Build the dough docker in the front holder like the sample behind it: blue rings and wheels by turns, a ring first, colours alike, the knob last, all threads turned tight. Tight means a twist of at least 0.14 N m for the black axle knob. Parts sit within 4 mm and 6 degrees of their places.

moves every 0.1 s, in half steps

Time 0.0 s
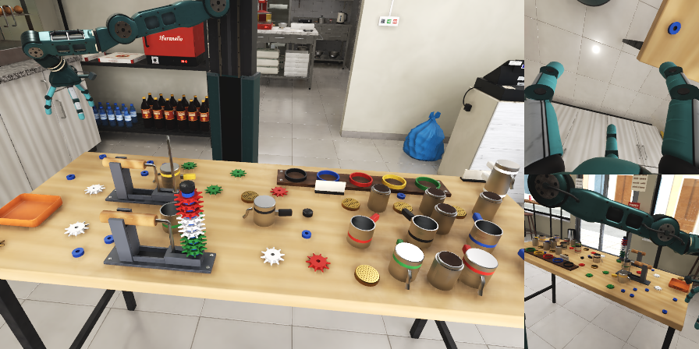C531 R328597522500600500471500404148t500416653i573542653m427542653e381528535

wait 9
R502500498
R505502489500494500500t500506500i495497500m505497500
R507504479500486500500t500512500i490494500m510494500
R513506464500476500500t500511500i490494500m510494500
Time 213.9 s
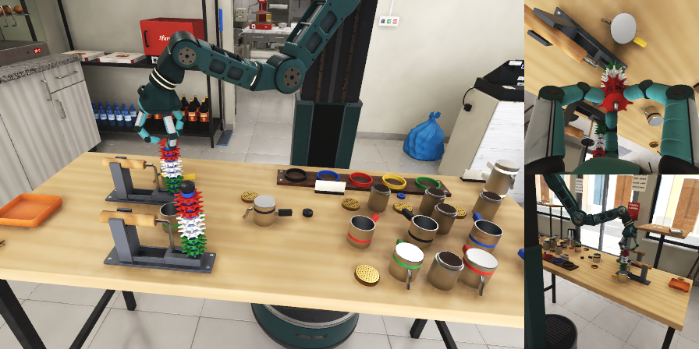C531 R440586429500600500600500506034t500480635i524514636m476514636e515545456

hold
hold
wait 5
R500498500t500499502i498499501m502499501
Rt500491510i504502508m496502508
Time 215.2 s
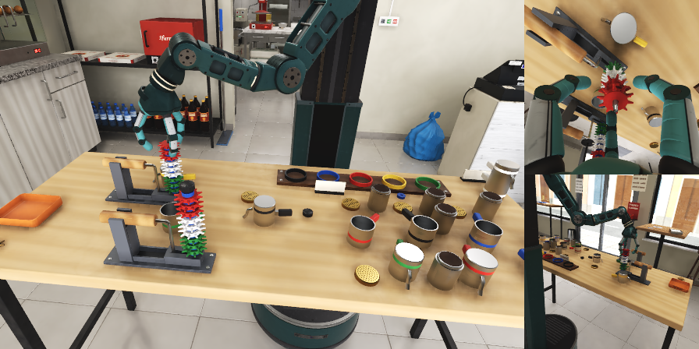C531 R440586429500600500600500506075t500455652i540523652m460523652e516545456

Rt500496502i501501501
Rt500499500
Rm501500500
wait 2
R500498500
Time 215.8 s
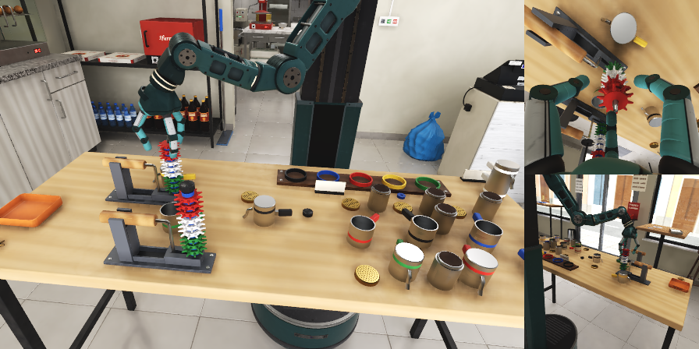C531 R440586429500600500600500506076t500454653i540523653m460523653e516545456

R500488500
R500470500
R504454500
R508444499
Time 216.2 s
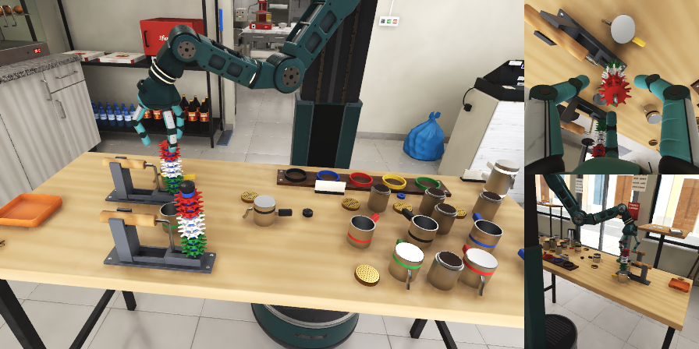C531 R440581429500600500600500506076t500454653i540523653m460523653e515544456

R529444493500496498500
R558446486500492498500
R587456482500488500500
R603466477500486500500
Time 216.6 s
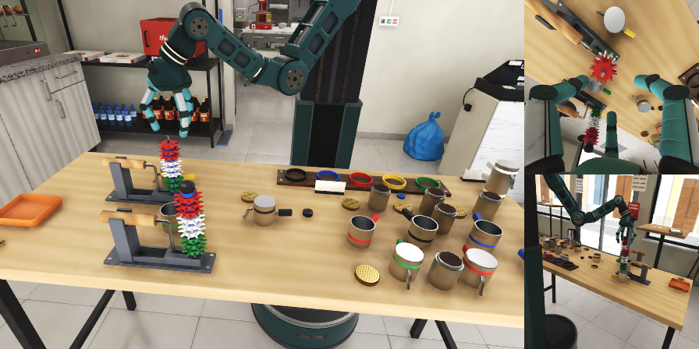C531 R450570426500600500599500511076t500454653i540523653m460523653e518546455

R611478478502484498500
R615486479502484498500
R613494480500484498500
R613498482500484498500
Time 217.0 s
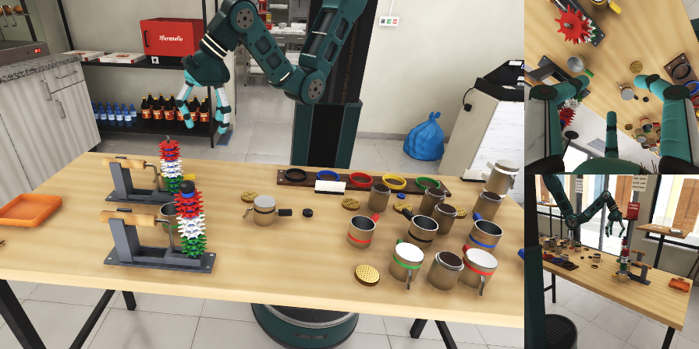C531 R473567422499600500598501522076t500454653i540523653m460523653e531553455

R614502485500484498500
R614508485500484498500
R616512485500484498500
R614514487500484498500
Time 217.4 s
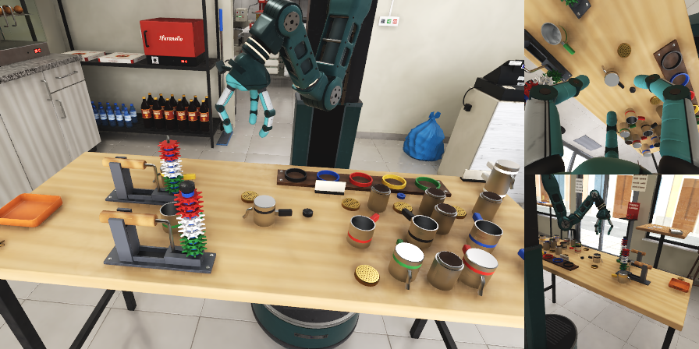C531 R496568419499600500594501533076t500454653i540523653m460523653e544557459

R614514489500482498500
R612518490500480498500
R612520492500480498500
R611520494500480498500
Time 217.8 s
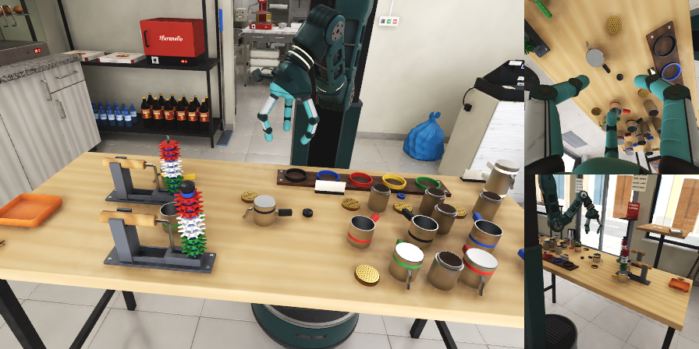C531 R519571417499600500589501545076t500454653i540523653m460523653e556560467

R613522495500478498500
R613524497500476498500
R611526498500474498500
R610526502500470498500
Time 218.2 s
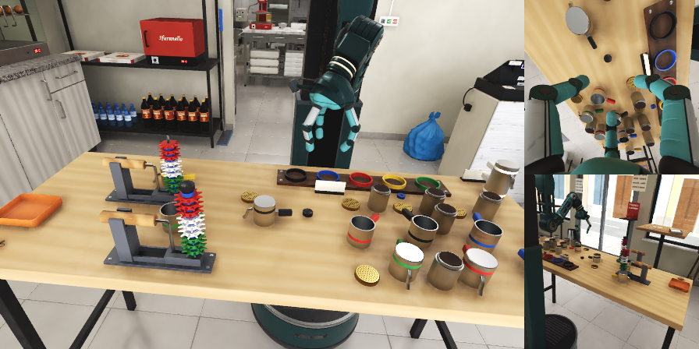C531 R542576416499600500581500559076t500454653i540523653m460523653e561561477

R610528506500468498500
R610528508500468498500
R609530514500466498500
R608534520500464498500
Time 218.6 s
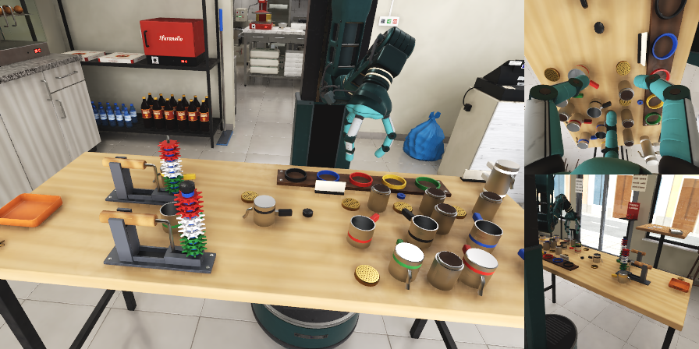C531 R565581418499600500565501576076t500454653i540523653m460523653e558561483

R606536528500464496500
R603538534500464496500
R598542541500462498500
R591550550500462498500
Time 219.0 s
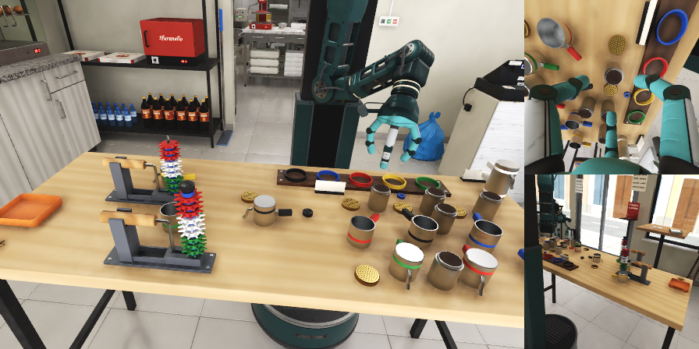C531 R586589425499600500543500590076t500454653i540523653m460523653e553560485

R579560551500464498500
R563570549500470496500
R542568539502478496500
R524558523502488498500
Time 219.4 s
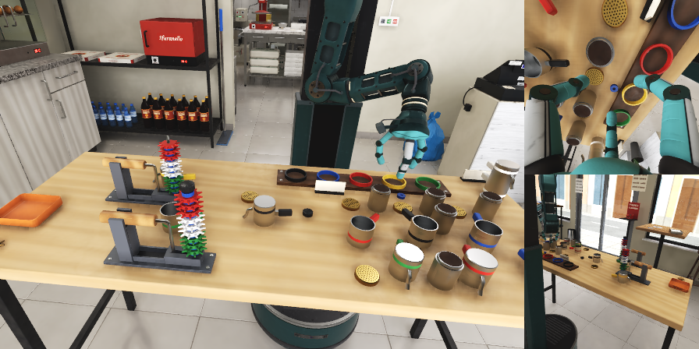C531 R599602435499600500523500597076t500454653i540523653m460523653e547559484

R509540509500494498500
R502520502
hold
hold
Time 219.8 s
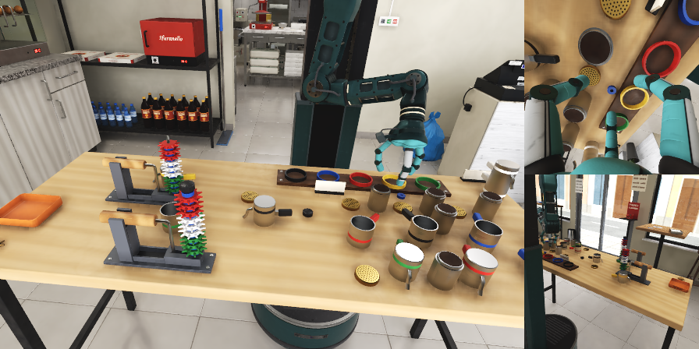C531 R600607436500600500520500598076t500454653i540523653m460523653e546559485

R502510498499500508500
R502524498496500516500
R504534500494500521500
R504540500491500523500
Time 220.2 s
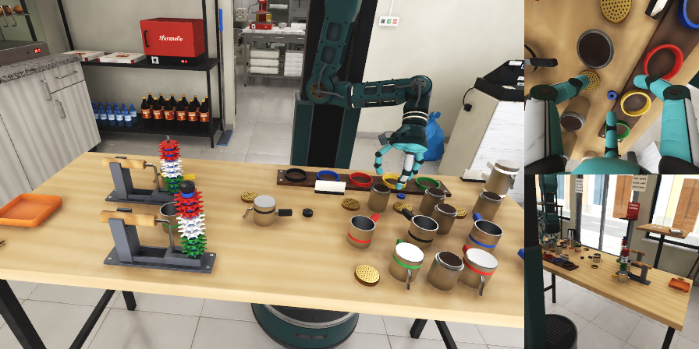C531 R600611436491600498520504598076t500454653i540523653m460523653e549560482

R504542500494500519500
R500544500494500513500
R498540500497500508500
R500534500
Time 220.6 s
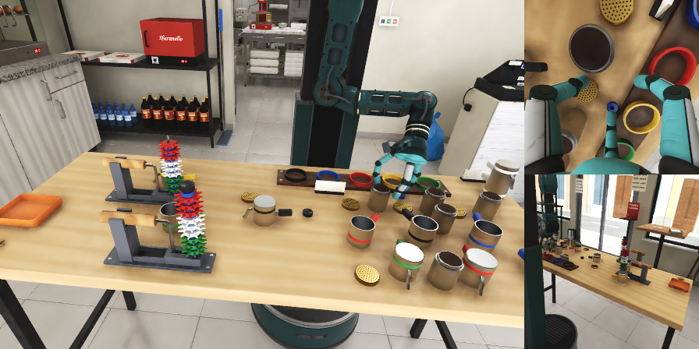C531 R600620436480598494519510598076t500454653i540523653m460523653e553560480

R500524500
R500516500
R500510500
hold
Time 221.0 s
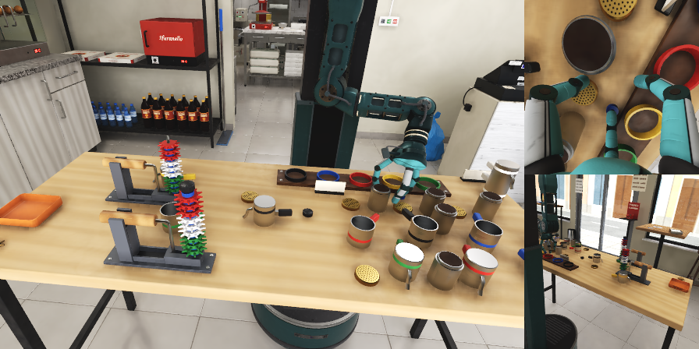C531 R600623436481598493519510598074t500454653i540523653m462522652e553560479

R500506496m497502501
R505506489m496502501
R512504481m495503501
R515504477
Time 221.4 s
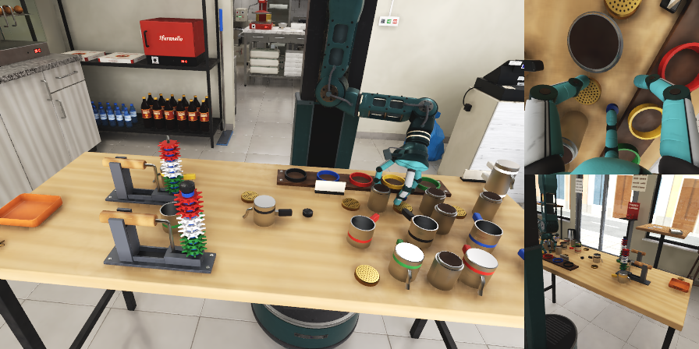C531 R602623434481598494519510598074t500454653i540523653m463521651e555561479

R519504476m494504502
R519504476m493504502
R514504479
R510506485m492504502
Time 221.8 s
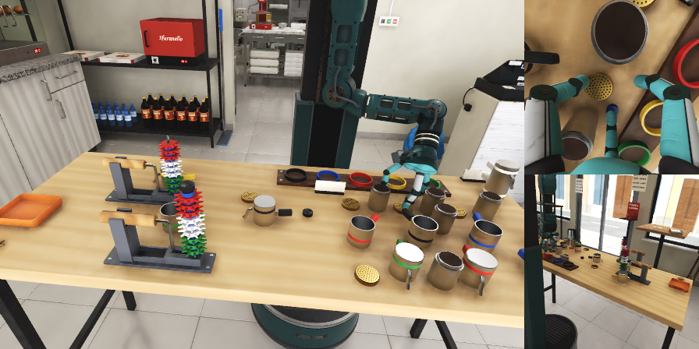C531 R605623430481598494519510598075t500454653i540523653m462522652e560561477

hold
R500504496m492505502
R498494500
R498482500500500500500
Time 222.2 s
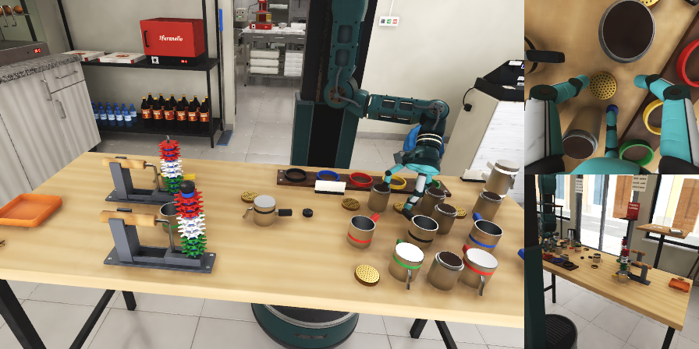C531 R606623429481598494519510598077t500454653i540523653m459524653e560561477

R498470500503500492500
R496460498508500483500m502499499
R494460497509500475500m505497499
R492466499509500473500
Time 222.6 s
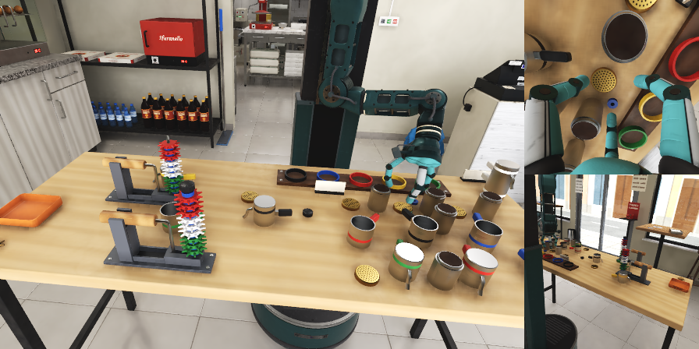C531 R606616428492600498520504598079t500454653i540523653m457525653e556561479

R494480499506500481500
hold
hold
hold
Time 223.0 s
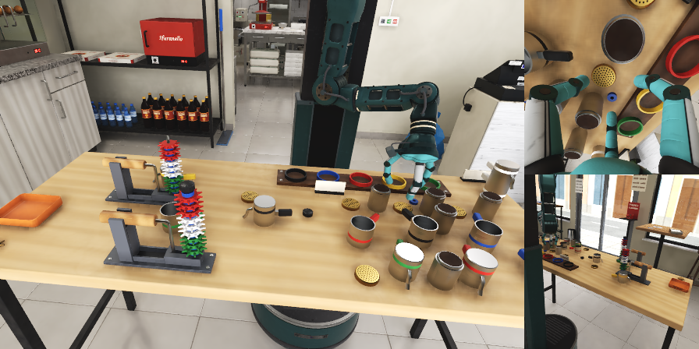C531 R605613428500600501520499598077t500454653i540523653m459524653e553560481

hold
R511504505498504500500t500503499i497498499m503498500
R523508511498508500500t500508492i493496491m508496492
R533514514498510502500t500512487i489494486m511494486
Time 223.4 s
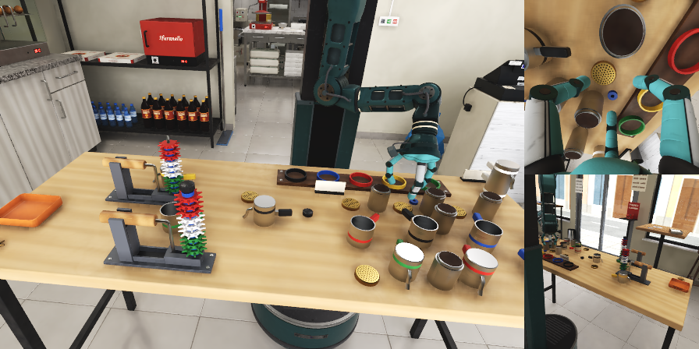C531 R607614429500600500522500597069t500457651i537521651m462522652e555561480

R534520516500512502500t500510491i496498497m505497496
R535526514500510500500t500504499i496497499m504498500
R527530513500510500500t500499500i498499496m502499496
R519530508t500499497m502499493
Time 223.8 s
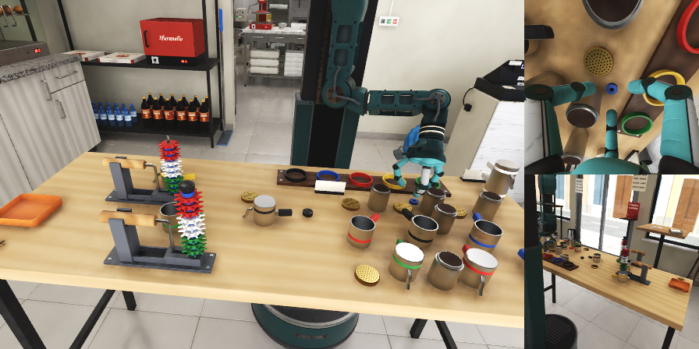C531 R614619432499600499530501596052t500466643i530517644m470517645e560561477

R509526505t500501495
R504516502502500498500t500501499i501500500m499500500
R500506500t500503500i496498499m504498500
Rt500501499i500500499m500500499
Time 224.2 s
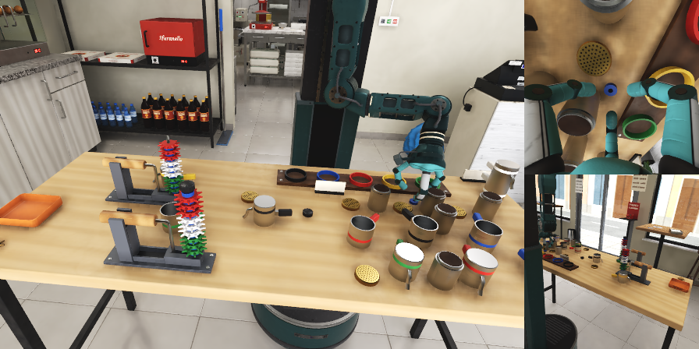C531 R615623433500600500531500595050t500466640i528516639m471517640e561561477

Rt500500501i498499499m502499498
R500502500t500499499i501500498m499500497
R504512500500502500500t500504497i498499498m503498498
R506522499
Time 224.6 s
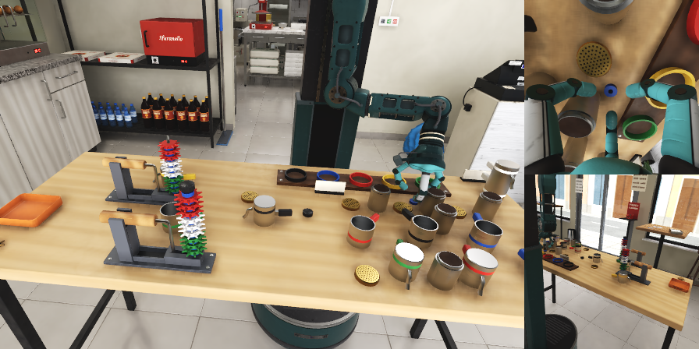C531 R615624433500600500531500595047t500467639i527515637m473516637e561561477

R506524499i495497500m504497500
R504520500m504498500
R502514500t500501500
R500512500t500501500i499500499m501500499
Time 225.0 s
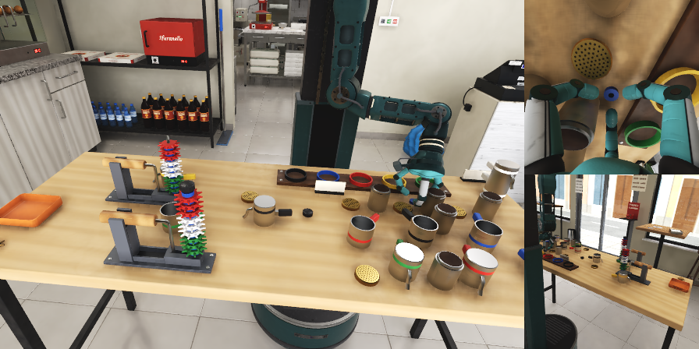C531 R616628433500600500531500595037t500471636i522513637m477513637e562561476

R498514500t500503499i497498498m503498498
R498514500t500502500i499500500m501500500
R500514500t500501500i498499500m501499500
R502512500t500502499i496498498m504498498
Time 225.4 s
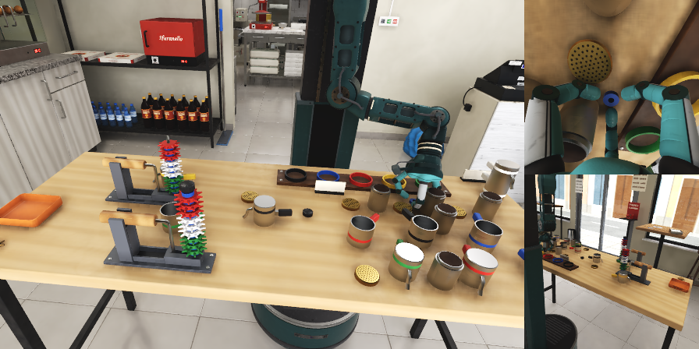C531 R616631433500600500532500595034t500474636i521512636m479512636e563561476

R502508500t500501500i501500500m500500501
Rm499501501
hold
Rt500500501
Rt500503501i498499501m502499501
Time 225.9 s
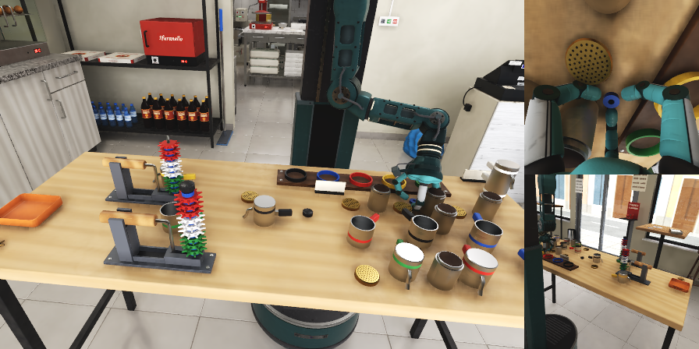C531 R616632433500600500532500595033t500475636i521512636m479512636e563561476

Rt500505500i496498500m504498500
Rt500505500
Rt500504500i496497500m504497500
Rt500503500i496498500m504498500
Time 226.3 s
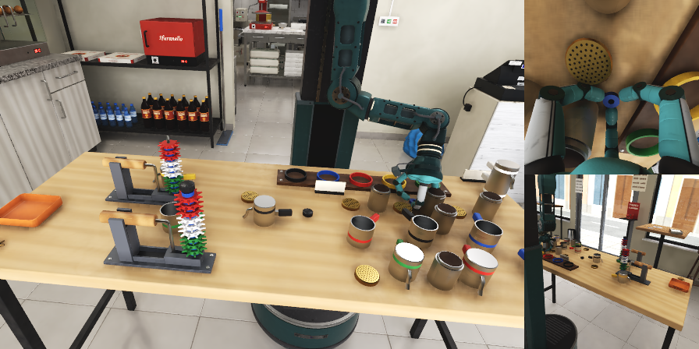C531 R616632433500600500531500595023t500480636i518510636m483510636e563561476

Rt500503500i496498500m504498500
R498502500500498500500t500499500i498499500m500500501
Rt500500499i498499498m502499498
Rt500502498i496497497m505497497
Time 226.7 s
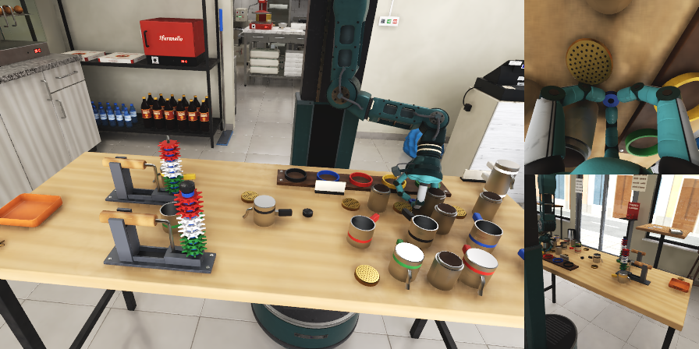C531 R616631433500600500531500595021t500480636i516509636m484509637e563561476

R500502500t500505497i494496496m507496495
hold
Rt500505498m506496497
hold
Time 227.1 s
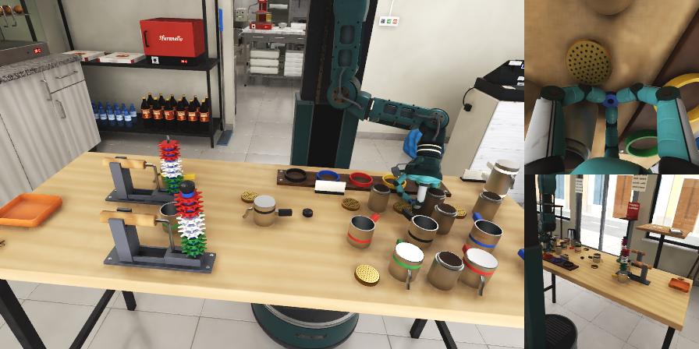C531 R616632433500600500531500595018t500481635i515509635m485508635e563561476

R500498500
R500484500
R496466498
R484440496500502500500
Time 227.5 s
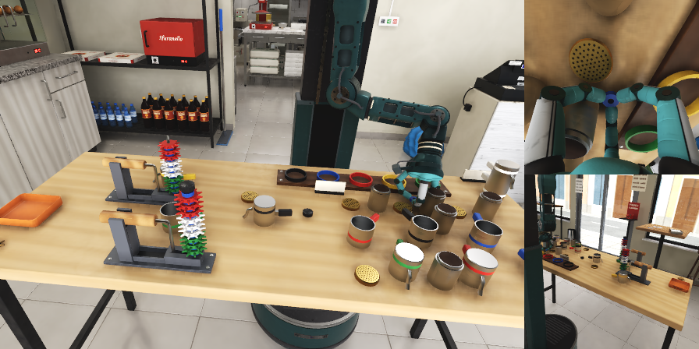C531 R616628433500600500531500595018t500482636i515509636m486508636e562561476

R469418492500504500500
R449408488500510500500
R433408484500514500500
R419412483500520500500
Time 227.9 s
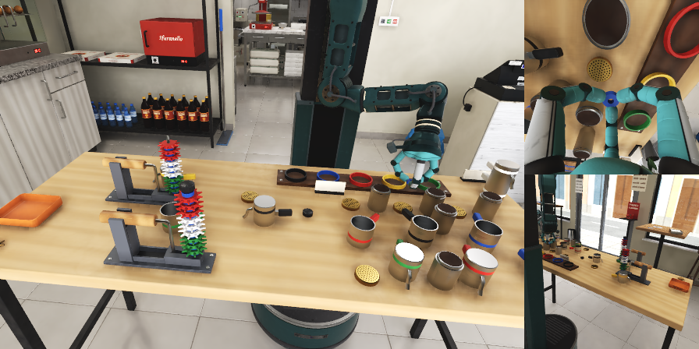C531 R607611430501600500536500593018t500482636i515509636m486508636e556561479

R414418480500524502500
R410424480500528502500
R408428478500532502500
R402436477500536502500
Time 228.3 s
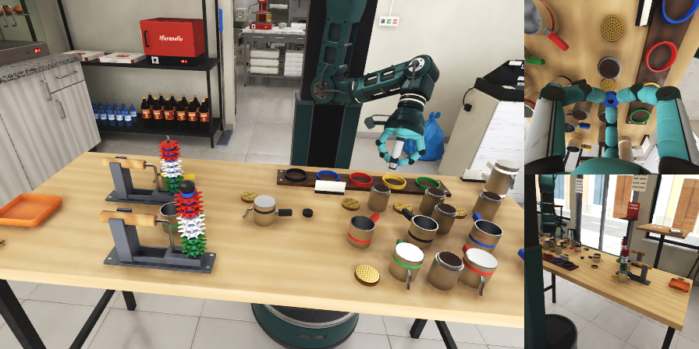C531 R589595426501600500553500585018t500482636i515509636m486508636e553560484

R398442474500538502500
R396450474500540502500
R394456472500542502500
R390466472500542502500
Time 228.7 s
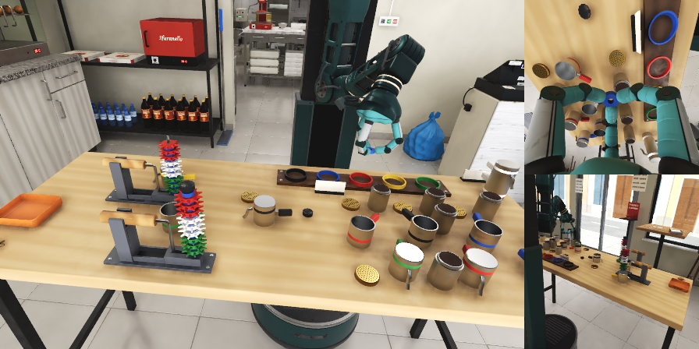C531 R568584421501600499575500567018t500482636i515509636m486508636e557560485

R387474471500540502500
R382482473502538502500
R380488474502536504500t500504498i495496497m506496496
R380494478500532504500i495495497m506496496
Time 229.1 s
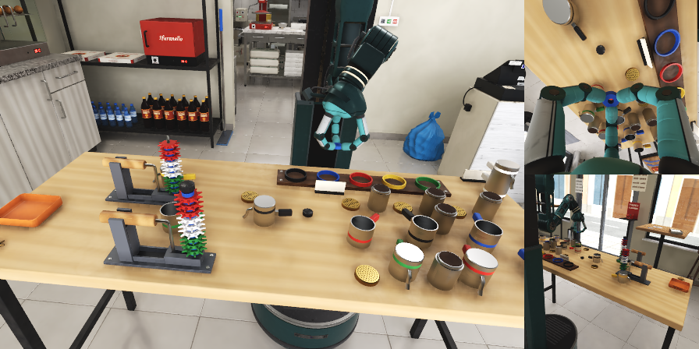C531 R545580416501600500590499545018t500482636i515509636m486508636e561561477

R379498484500530502500i495495497m506495496
R378498490500526502500i495495497m506495496
R378498494500522502500i495495496m506495496
R377496500500520502500i495495496m506495496
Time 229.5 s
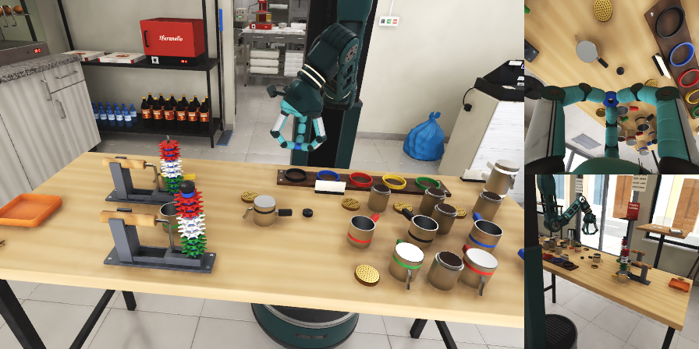C531 R521579414501600500596499527018t500481636i515509636m486508636e557560468

R379494506500520502500i495495496m506495496
R378492510500518504500i495495496m506495496
R378488514500514504500i495495496m505495496
R379486519500512502500i495495496m505495496
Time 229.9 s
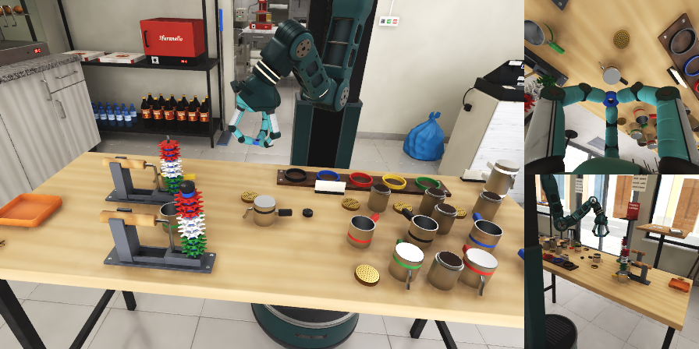C531 R496578416500600500599500515018t500481636i515508636m486508636e547558460

R381484523500512502500i495495496m505495496
R383484523500510502500i495495496m505495495
R384484525500508502500i495495496m505495495
R386486527500506502500i495495496m505495496
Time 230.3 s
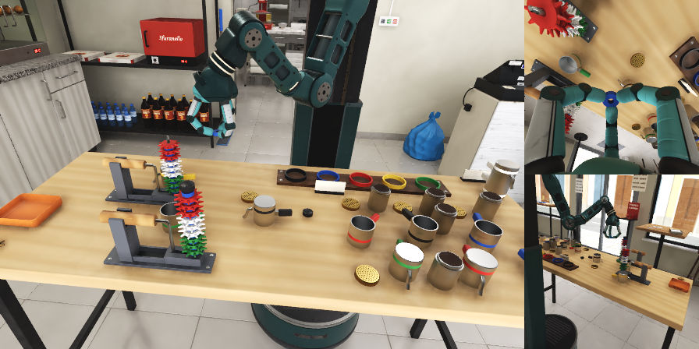C531 R472574421500600499600500508018t500481636i515508636m486508636e533553456

R386486529i495495496m505495496
R390490530500502502500i495495496m505495496
R396492529500502502500i495495496m505495496
R419498523i495495496m505495496
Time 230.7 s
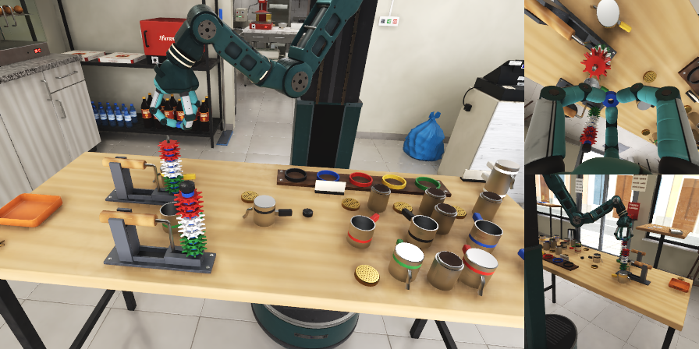C531 R449572427500600500600500506018t500481636i515508636m485508636e518546455

R444500514i495495496m505495496
R473502507i495495496m505495496
Ri495495496m505495496
R500500500i495495496m505495496
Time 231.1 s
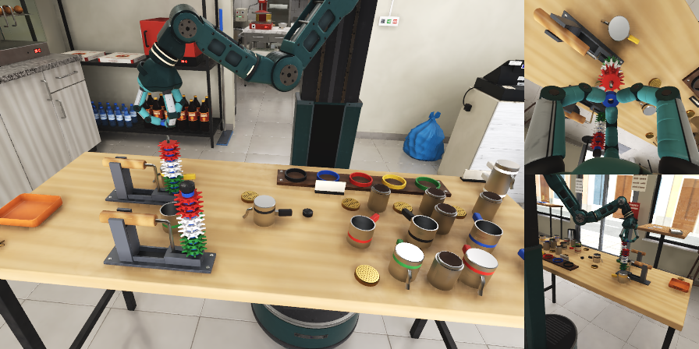C531 R441572429500600499600500506018t500481636i515508636m485508636e513543455

Ri495495496m505495496
R500502498i495495496m505495496
R500516498502500500500i495495496m505495496
R500532498i495495496m505495496
